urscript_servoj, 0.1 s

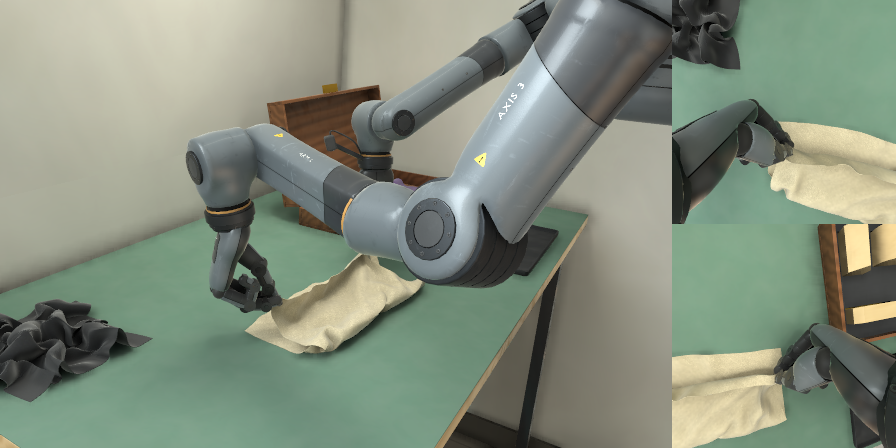R joints 56 52 -86 96 78 -61 105, 486 -128 833, -48 53 -70, 46 -53 -71, 0, tips 16 41 124, 24 50 125, 6 49 125, -14 43 56. L joints 18 13 -19 84 27 -100 69, 501 146 833, -51 -52 -69, -48 -49 72, 0, tips 18 -45 123, 24 -53 126, 6 -42 122, -14 -43 56. Torso joints 761. Base. Camera 42 745 1224, 48 -81 -34, -85 -52 4
servoj([0.9728, 0.9110, -1.5008, 1.6819, 1.3640, -1.0616, 1.8240]) # right
rq_move(255) # right
set_thumb([0.016, 0.041, 0.124]) # right
set_index([0.024, 0.050, 0.125]) # right
set_middle([0.006, 0.049, 0.125]) # right
set_ring([-0.014, 0.043, 0.056]) # right
servoj([0.3148, 0.2236, -0.3253, 1.4658, 0.4695, -1.7406, 1.2002]) # left
rq_move(255) # left
set_thumb([0.018, -0.045, 0.123]) # left
set_index([0.024, -0.053, 0.126]) # left
set_middle([0.006, -0.042, 0.122]) # left
set_ring([-0.014, -0.043, 0.056]) # left
set_torso([0.761])
set_base([0.000, 0.000, 0.0000])

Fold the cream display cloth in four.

servoj([0.9697, 0.8859, -1.5006, 1.6358, 1.3685, -1.0559, 1.8020]) # right
set_thumb([0.021, 0.070, 0.110]) # right
set_index([0.022, 0.034, 0.118]) # right
set_middle([0.006, 0.034, 0.116]) # right
set_ring([-0.013, 0.042, 0.057]) # right
servoj([0.3374, 0.2219, -0.3276, 1.4158, 0.4724, -1.7120, 1.1905]) # left
set_thumb([0.021, -0.070, 0.109]) # left
set_index([0.023, -0.033, 0.117]) # left
set_middle([0.006, -0.034, 0.116]) # left
set_ring([-0.013, -0.043, 0.056]) # left
